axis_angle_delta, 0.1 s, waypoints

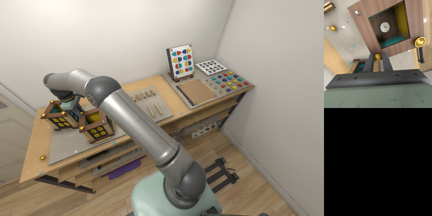R 608 354 168, 0 1 -100, -95 31 0, 23. Base. Camera 2 116 727, 58 -29 -76, -44 -90 0

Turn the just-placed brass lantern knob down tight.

position: 0.0 0.0 0.0; rotation: -0.04 0.03 -1.00 0.5; gripper: 3.0
base: 0.0 0.0 0.0
